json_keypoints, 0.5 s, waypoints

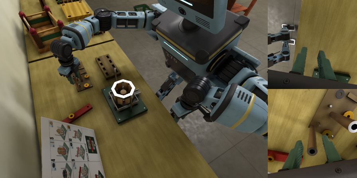R 646 -257 933, 0 0 -100, -82 -57 0, 42. L 341 257 982, 0 0 -100, 99 -11 0, 24. Base. Camera 687 383 1566, -36 -50 -79, -83 55 3
{"right": {"points": [646.0, -257.0, 1052.6, 671.1, -238.8, 932.6, 620.6, -274.3, 932.5]}, "left": {"points": [341.2, 257.2, 1101.6, 362.9, 254.4, 981.6, 318.9, 259.2, 981.6]}, "base": [0.0, 0.0, 0.000]}

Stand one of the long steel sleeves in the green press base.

{"right": {"points": [645.9, -256.4, 1052.6, 654.2, -250.6, 932.6, 637.6, -262.3, 932.6]}, "left": {"points": [341.3, 257.2, 1101.6, 363.0, 254.5, 981.5, 319.0, 259.3, 981.6]}, "base": [-0.2, -0.2, 0.000]}
